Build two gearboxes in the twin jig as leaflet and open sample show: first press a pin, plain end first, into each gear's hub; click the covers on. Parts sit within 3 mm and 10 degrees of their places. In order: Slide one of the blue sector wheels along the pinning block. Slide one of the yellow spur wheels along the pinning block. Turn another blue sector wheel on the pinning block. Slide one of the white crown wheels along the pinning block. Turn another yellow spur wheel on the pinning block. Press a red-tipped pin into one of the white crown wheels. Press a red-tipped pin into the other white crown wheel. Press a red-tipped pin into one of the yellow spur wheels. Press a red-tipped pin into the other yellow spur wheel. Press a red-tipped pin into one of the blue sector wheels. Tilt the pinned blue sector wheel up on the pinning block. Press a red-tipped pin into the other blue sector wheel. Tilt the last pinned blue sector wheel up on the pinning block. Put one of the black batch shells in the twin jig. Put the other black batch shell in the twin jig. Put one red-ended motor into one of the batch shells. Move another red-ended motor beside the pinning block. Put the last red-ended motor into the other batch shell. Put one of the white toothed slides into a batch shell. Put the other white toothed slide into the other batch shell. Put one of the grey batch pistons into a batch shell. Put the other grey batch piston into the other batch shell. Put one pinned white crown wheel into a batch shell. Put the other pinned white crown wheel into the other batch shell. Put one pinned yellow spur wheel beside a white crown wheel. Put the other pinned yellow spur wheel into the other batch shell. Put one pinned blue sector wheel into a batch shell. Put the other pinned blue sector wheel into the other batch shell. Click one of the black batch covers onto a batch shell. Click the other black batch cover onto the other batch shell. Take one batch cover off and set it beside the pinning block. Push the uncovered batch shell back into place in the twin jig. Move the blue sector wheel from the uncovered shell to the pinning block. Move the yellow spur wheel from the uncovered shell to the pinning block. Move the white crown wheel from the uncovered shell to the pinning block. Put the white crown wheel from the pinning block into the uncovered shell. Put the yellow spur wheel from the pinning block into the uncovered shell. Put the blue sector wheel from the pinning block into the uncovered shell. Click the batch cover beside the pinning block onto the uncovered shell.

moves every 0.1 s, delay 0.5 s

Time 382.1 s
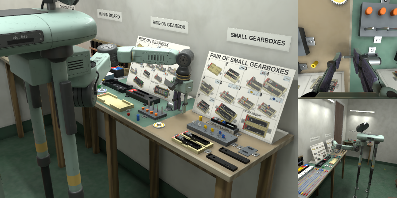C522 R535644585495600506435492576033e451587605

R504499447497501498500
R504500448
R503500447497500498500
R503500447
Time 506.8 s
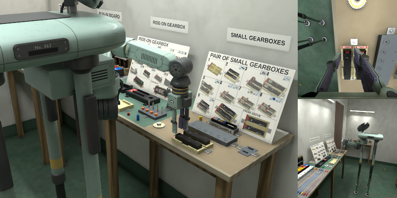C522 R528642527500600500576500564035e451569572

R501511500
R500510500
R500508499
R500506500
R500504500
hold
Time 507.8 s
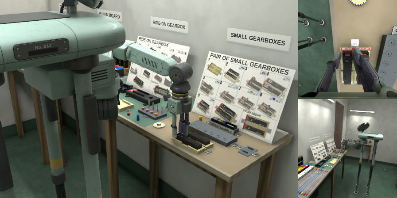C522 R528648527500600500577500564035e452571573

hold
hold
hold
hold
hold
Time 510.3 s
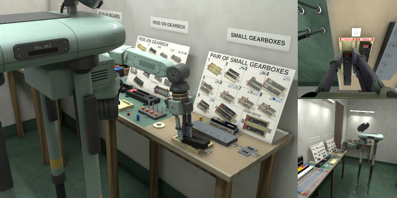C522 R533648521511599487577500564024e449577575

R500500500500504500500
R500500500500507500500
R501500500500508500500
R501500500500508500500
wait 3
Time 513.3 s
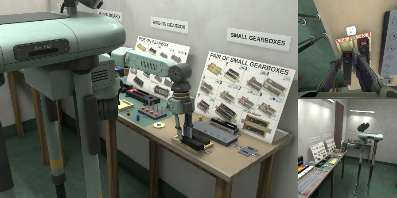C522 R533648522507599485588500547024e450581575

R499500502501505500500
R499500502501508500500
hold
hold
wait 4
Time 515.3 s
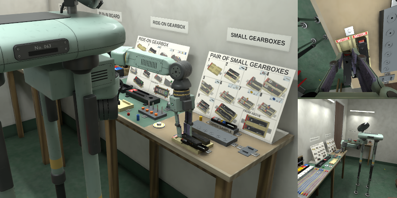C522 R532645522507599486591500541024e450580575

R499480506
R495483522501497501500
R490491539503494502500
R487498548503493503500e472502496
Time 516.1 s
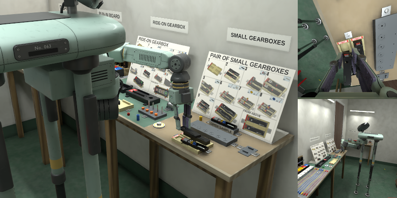C522 R530639531506599487590500544024e443577574

R488505549504492502500
R489512543504493502500
R491520535504494502500e492508500
R495523519503496501500e497511502
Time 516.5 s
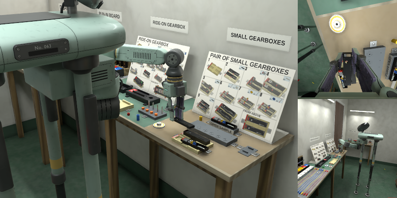C522 R525640552503600493584501554024e434578572

R498520507502497500500
R500512501
hold
hold
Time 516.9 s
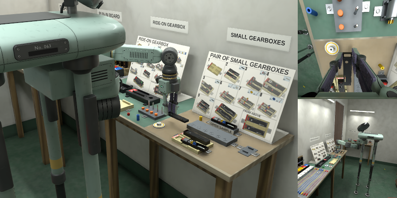C522 R520645570501600498578501562024e429579571

hold
hold
hold
hold
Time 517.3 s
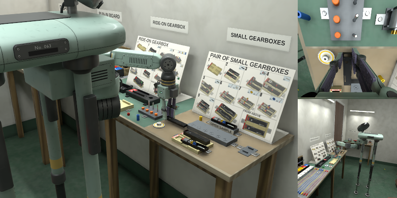C522 R520650572501600500576500565024e429582571

R500504500
R500508500
R500508500
R501505500
hold
R500501500
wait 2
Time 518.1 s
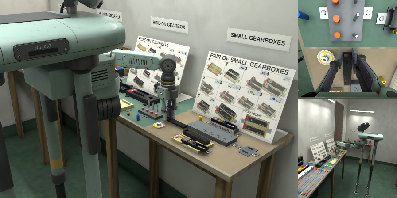C522 R520652572501600500576500565024e429583571

R500500500500500500511
hold
hold
hold
hold
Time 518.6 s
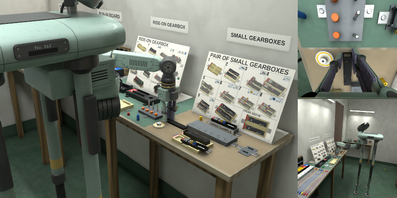C522 R520653572501600500576500565024e429583571

R500496500
R500491500
R500483500
R500479500
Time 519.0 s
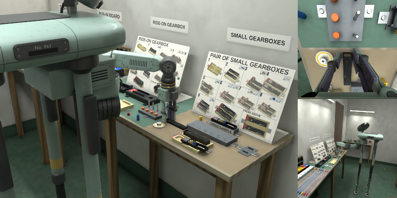C522 R520653572501600500576500565035e429583571

R500485500
hold
R500500500
hold
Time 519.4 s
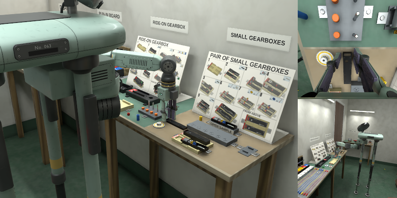C522 R520651572501600500576500565035e429581571

R500499499500502500500
R501493496500511500500
R502486492500522500500
R504483487500530500500
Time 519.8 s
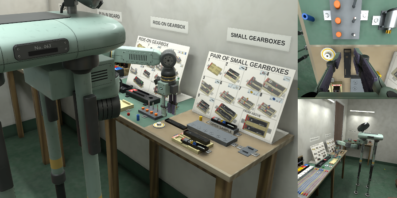C522 R520646572501600500576500564035e429579570

R505486484500533500500
R506490481499535499500e506508504
R506493479499535499500
R506495479500535499500
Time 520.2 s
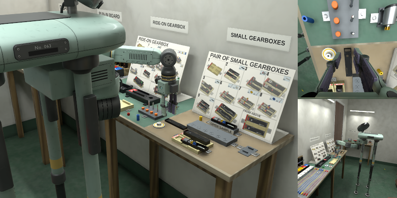C522 R520643570501600500586499552035e429579570

R506497478500536499500
R506498478500535499500
R506499478500534499500
R506499478500534499500
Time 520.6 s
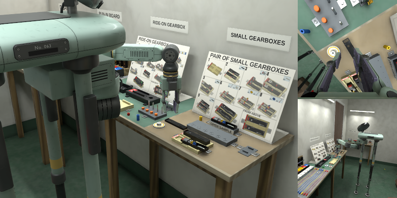C522 R522638563501600499600499505035e432581572

R506499478499535499500
R506499479500534499500e515511505
R507499478500534499500
R506499478500534499500
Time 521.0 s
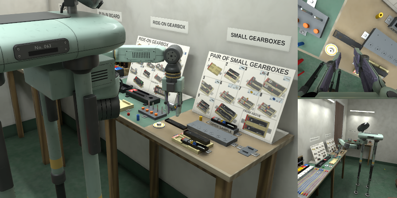C522 R525637553502600499590497456035e435583573

R506498479500534498500
R506499478500535498500
R506499479500534498500
R506499478500535498500
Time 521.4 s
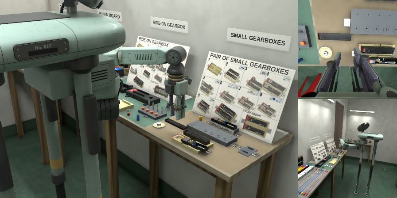C522 R528636544502600497557497418035e442587576

R506499479500534498500
R507499478501535498500
R507499478501535498500e523510502
R506499478501535498500
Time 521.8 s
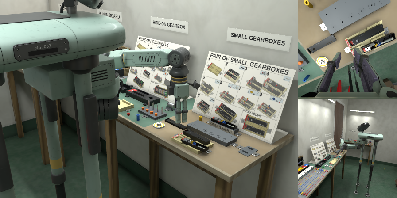C522 R530636535503600496510496401035e448590577

R505501479500533498500
R505505483500529498500
R504509489500522499500
R502507494500513499500
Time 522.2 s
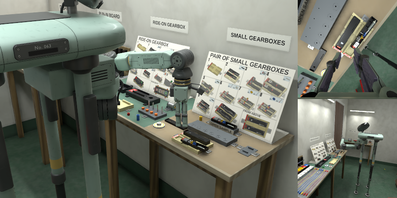C522 R533635526504600496460498408035e457593578

hold
hold
hold
hold
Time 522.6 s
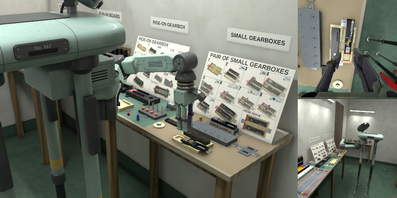C522 R535637519504600494426499432035e464597578

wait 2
R500507500
R501515500500499500500
R501519499
R501519499500498500500
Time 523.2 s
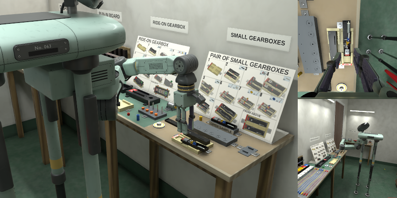C522 R535638518505600494424500436035e464598578

R501515499
R501511499
R500509500
R500507500
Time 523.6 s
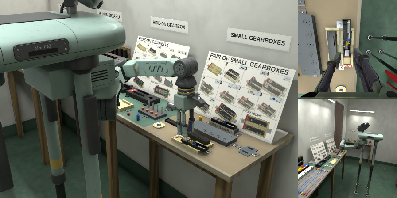C522 R535643518505600494424500435035e464600578

R500504500
hold
hold
R500500500500500500483
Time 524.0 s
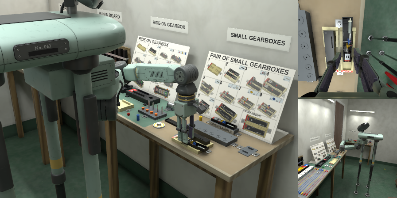C522 R536648518505600494425500434035e464603578

hold
hold
hold
hold
hold
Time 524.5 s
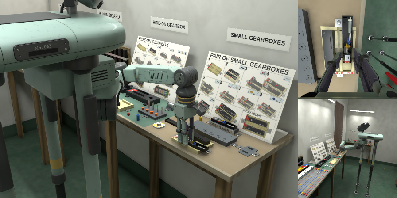C522 R536649518505600494425500434035e464603578

R500500500500500500493
hold
R500500500500500500504
hold
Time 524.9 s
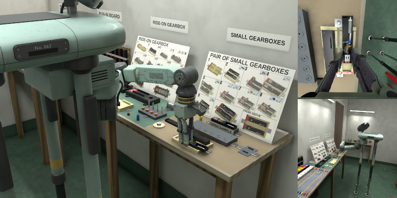C522 R536649518505600494425500434024e464603578

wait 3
R500498500
R500496500
R499496502501501501500
R497497503503501502500
R495498505503501503500
R494497506503501503500
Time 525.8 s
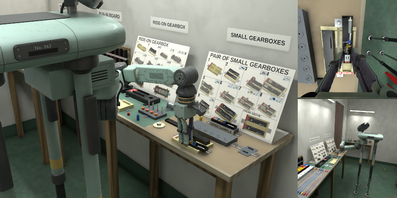C522 R536649518505600494425500434024e464603578

R493497508502501502500
R493498509502500502500e492488500
R493499509e488485500
R494500507e488487500
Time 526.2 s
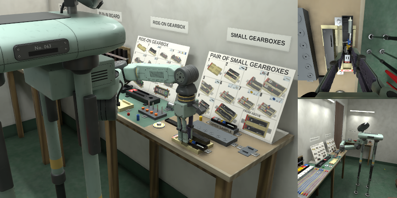C522 R534648519502600497424500435024e465601578

R496500504e491494500
hold
R500500500
hold
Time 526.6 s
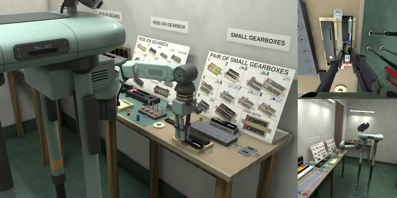C522 R532647522500600500424500435024e461596578

hold
hold
hold
hold
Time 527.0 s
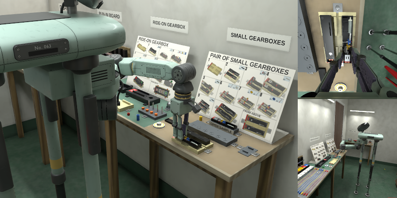C522 R531647523500600500424500435024e459595578

R500503500501500499500
R500506500
R500506500
R500504500
R500503500
R500503500
hold
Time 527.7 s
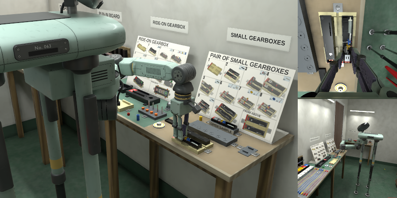C522 R531648523500600501424501435024e459595578

hold
hold
R500500500501500500510
R500500500501500500509
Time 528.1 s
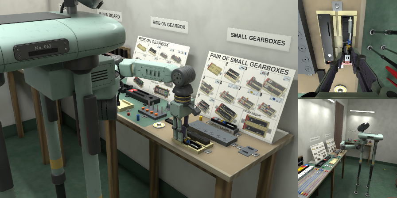C522 R531650523501600501424501435024e459596578

hold
hold
hold
hold
R500498500
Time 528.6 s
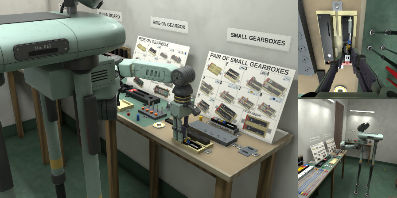C522 R531650523501600501424501435026e459596578

R500495500
R501489500
R501484499
R502479498499500501486
R503475496
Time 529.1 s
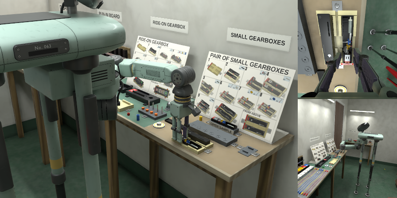C522 R531650523501600501424501435033e459596578

R503480496
R502490498
hold
R500500500500501500500
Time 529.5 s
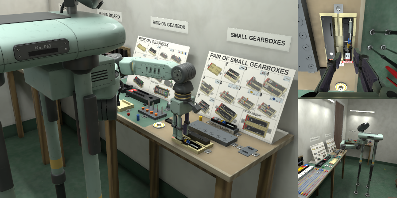C522 R531644523501600501424501435033e460592578

hold
hold
hold
hold
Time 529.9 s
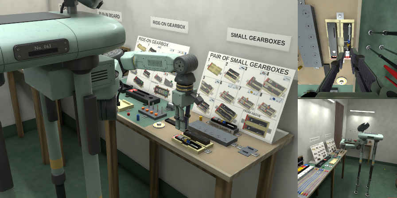C522 R532638522500600500424500435019e462589577

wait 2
R503503494
R507507487
R509510481
R510512479500499500500
R507513484
